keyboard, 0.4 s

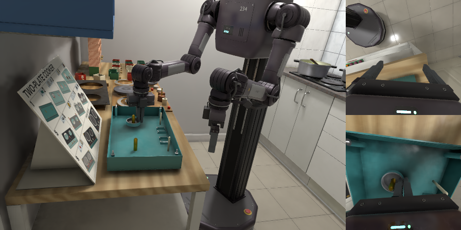R -103 459 979, 0 100 0, 93 0 38, 3. L 171 391 724, 0 100 0, -17 0 -98, 110. Base. Camera 496, 4 40 92, 100 -10 0

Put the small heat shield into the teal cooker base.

R> f7 z15
